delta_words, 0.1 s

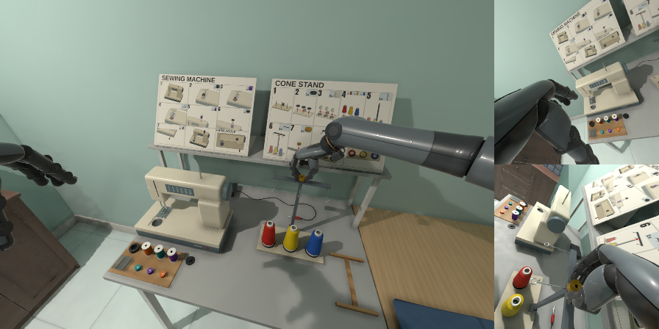R 193 407 531, 1 100 -1, -81 1 59, 19, tips 16 29 123, 25 65 124, 6 66 124, -13 40 59. L -315 209 204, 4 100 6, 13 5 -99, 96, tips 17 13 122, 29 -106 123, 6 -107 125, -18 -107 121. Base. Head -3 34. Camera 728, 0 56 83, 100 0 0

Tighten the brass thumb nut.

R left 1 away 1 cw 20 close 15t502517495i499492498m500491497r500500499 L left 1 away 1 B500500500
